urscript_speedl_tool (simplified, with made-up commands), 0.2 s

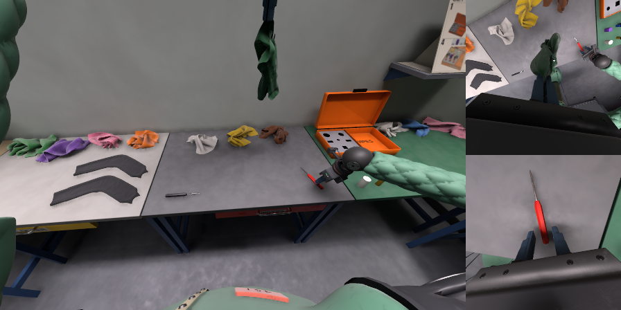R 414 597 440, -12 96 26, 91 0 42, 34. L 98 24 575, 0 100 0, 87 0 -50, 3. Base. Head -5 44. Camera 1442, 0 70 71, 100 0 0

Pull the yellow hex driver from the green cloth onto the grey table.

right: speedl(in_tool([0.037, -0.006, -0.088, 0.02, 0.15, -0.06]), a=5)
right: rq_move(177)
left: speedl(in_tool([0.000, -0.004, 0.000, 0.00, 0.00, 0.00]), a=5)
left: rq_move(251)
set_base([0.000, 0.000, 0.00])
set_head([0.00, 0.00])
